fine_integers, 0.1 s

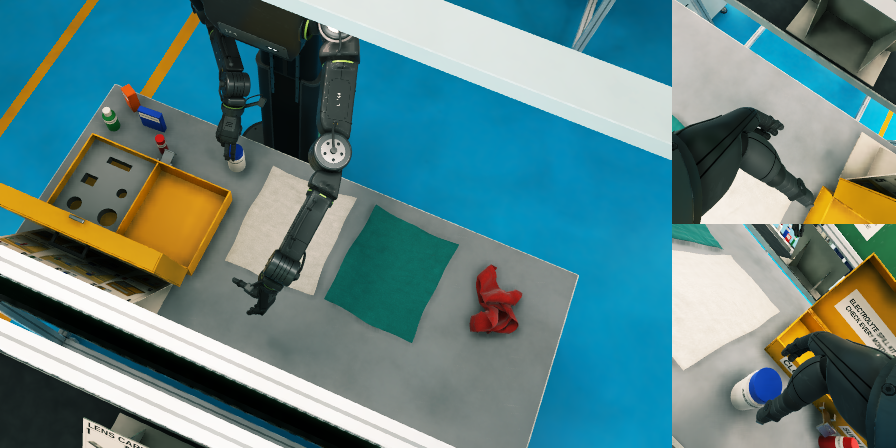R 263 -14 128, 0 0 -100, 99 17 0, 75, tips 13 -5 105, 20 82 105, 5 83 105, -8 33 55, -18 33 50. L 694 234 245, 4 -78 -63, -42 -59 69, 81, tips 13 10 103, 18 -89 104, 3 -90 105, -11 -90 102, -24 -88 86. Base. Camera 1056 537 1894, -36 -9 -93, -39 92 6
26304,-1446,12836,20234,23997,-50,7473,1278,-460,10480,1976,8238,10527,530,8308,10531,-845,3346,5534,-1810,3285,5003,69423,23383,24501,22189,-4672,2749,8060,1271,1036,10330,1771,-8904,10425,335,-8954,10525,-1052,-9009,10211,-2360,-8791,8572,0,0,0

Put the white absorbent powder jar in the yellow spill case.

26345,-1562,11998,20234,23997,-51,6996,1278,40,10580,1976,7938,10627,530,8008,10531,-845,3346,5434,-1810,3285,4903,69435,23383,24492,22201,-4674,2745,8060,1271,1036,10330,1771,-8904,10425,335,-8954,10525,-1052,-9009,10211,-2360,-8791,8572,-12,-1,0
